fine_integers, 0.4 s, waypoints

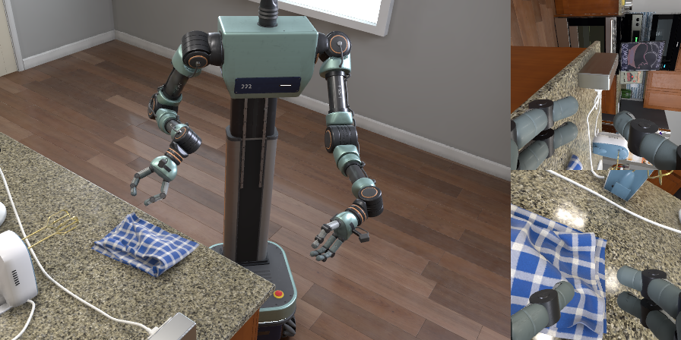R 380 -441 1032, 50 -66 -56, -49 -75 45, 34, tips 0 -26 146, 12 25 147, -12 25 147. L 726 38 1076, 53 -81 -24, 10 -22 97, 28, tips 0 23 145, 12 -22 146, -12 -22 146. Camera 1742 -362 2061, -81 17 -56, 17 98 6
38014,-44055,103239,22842,-4140,9078,3423,0,-2631,14562,1152,2503,14688,-1151,2500,14683,72648,3828,107639,17680,4909,4333,2804,0,2296,14538,1151,-2215,14647,-1151,-2222,14638

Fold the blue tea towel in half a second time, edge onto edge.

42211,-47234,103223,23383,2823,5986,3385,0,-2644,14559,1152,2516,14682,-1152,2513,14677,72583,3926,107595,17673,4911,4331,2805,0,2292,14543,1152,-2281,14612,-1152,-2278,14647
